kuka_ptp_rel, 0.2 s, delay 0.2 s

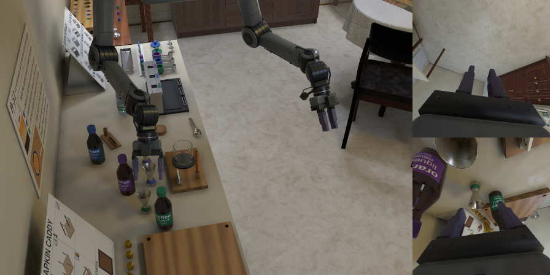R joints 15 12 -28 77 5 -59 34, 602 -200 127, 54 -10 -84, 18 98 -1, 74. L joints 0 10 29 88 -30 -54 25, 513 488 156, 58 12 -81, -32 94 -9, 32. Torso joints 757. Base. Camera 1823 -208 1251, -77 13 -62, 19 98 -3

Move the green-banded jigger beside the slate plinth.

R: PTP_REL {A1 0.15, A2 -0.02, A3 0.25, A4 -0.24, A5 -0.24, A6 0.12, A7 -0.05}
